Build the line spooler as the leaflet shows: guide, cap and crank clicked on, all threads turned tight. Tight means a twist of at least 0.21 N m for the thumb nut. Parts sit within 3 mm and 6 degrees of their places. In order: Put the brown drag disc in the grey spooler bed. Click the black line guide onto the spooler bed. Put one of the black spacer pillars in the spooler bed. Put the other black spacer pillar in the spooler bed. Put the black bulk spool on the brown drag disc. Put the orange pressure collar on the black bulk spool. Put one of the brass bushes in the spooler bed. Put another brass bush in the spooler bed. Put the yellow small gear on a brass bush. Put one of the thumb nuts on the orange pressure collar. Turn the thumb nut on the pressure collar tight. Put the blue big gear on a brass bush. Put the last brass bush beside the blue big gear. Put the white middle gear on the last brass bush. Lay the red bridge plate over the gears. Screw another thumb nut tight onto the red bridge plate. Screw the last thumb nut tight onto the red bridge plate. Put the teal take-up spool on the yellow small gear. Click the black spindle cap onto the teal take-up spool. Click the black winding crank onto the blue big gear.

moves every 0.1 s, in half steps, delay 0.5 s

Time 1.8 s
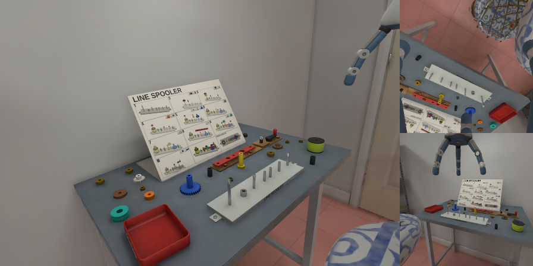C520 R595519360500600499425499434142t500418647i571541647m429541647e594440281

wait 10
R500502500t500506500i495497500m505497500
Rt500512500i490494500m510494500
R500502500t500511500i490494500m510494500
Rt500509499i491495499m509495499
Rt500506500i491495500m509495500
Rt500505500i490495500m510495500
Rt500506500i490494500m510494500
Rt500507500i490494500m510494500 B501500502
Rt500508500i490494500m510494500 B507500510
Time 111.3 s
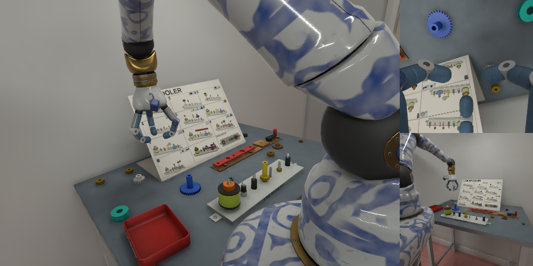C520 R463555395503600503402503517040t500472633i524514632m476514632e491462323

R459570573503510502500
R473580565502508501500
R481586554502506501500
R489576535
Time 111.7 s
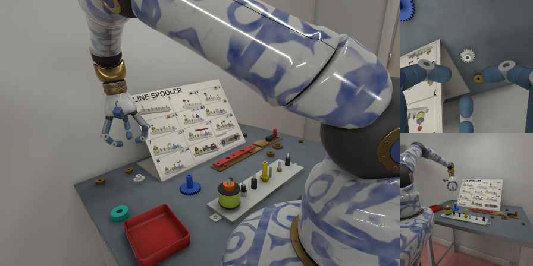C520 R442560402505600503403504526040t500472633i524514632m476514632e480478332

R496558519
R498530508
R500510504
hold
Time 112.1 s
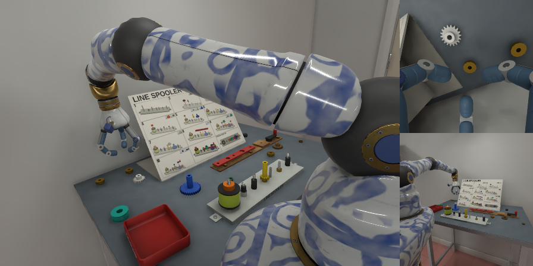C520 R432574416506600504406505533040t500472633i524514632m475514632e477500349

hold
hold
R502500501
R502510505
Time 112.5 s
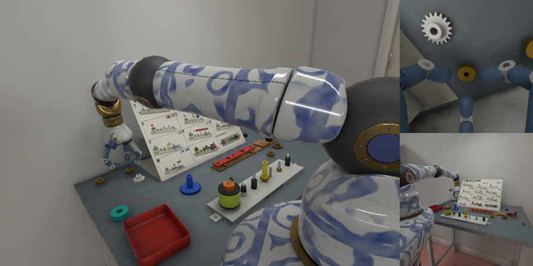C520 R430587420506600504406504534040t500472633i524514632m475514632e478512355

R500526512
R499540513499502502500t500502500i499499500m501499500
R499542506t500504498i496498498m504498498
R499532502t500502500i499499500m501500500
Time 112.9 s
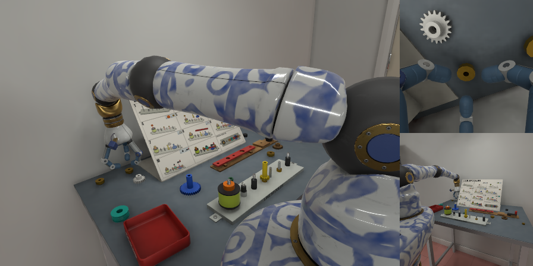C520 R431587420506600505406504534040t500472633i524514632m475514632e478511355

R500516500502500501500t500503499i497498499m503498499
Rt500499501i501500501m499500501
hold
Rm499501501
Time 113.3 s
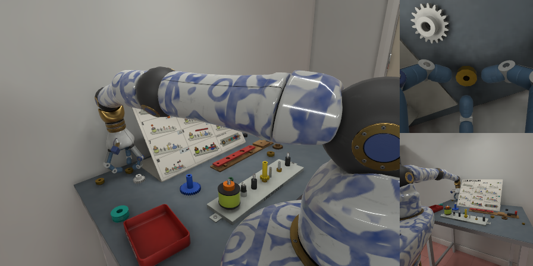C520 R431593422505600504406503535039t500473632i524514632m476514632e480517358

Ri500500501
R500500500t500502499i497498499m503498499
Rt500502500i498499500m502499500
Rt500505500i496498500m504498500
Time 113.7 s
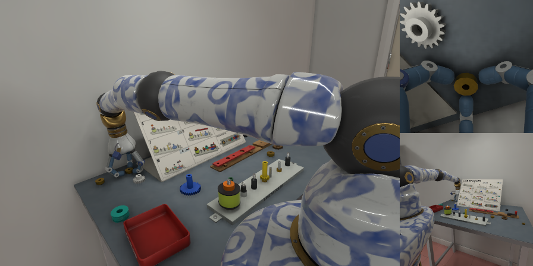C520 R431596422505600505406503535035t500474632i522513632m477513632e480519358

R500500500i496498501m504498501
Rt500503500i496498500
Rt500503500i496498500m504498500
Rt500499500i499500500m504497500
Rt500499500i498499499m501499499
Rt500502498i496497497m504498497
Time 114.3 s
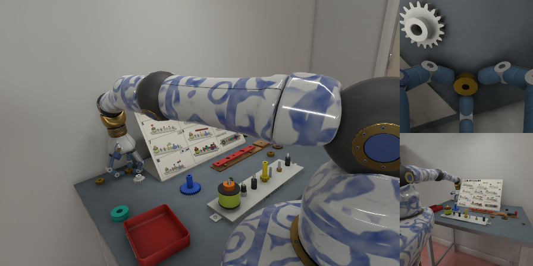C520 R431596422505600505406503535031t500476632i521512632m479512632e480519358

Rt500504498i494497496m505498496
Rt500503498
hold
Rt500502499m504498498
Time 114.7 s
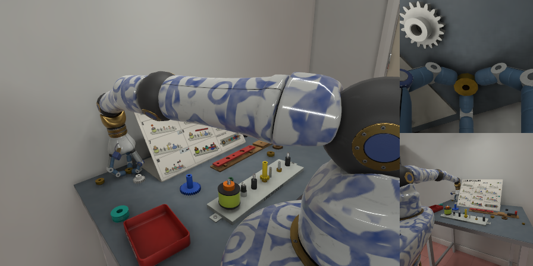C520 R431596422505600505406503535025t500479633i518510633m483510633e480519358

hold
hold
R501476494
R504452484
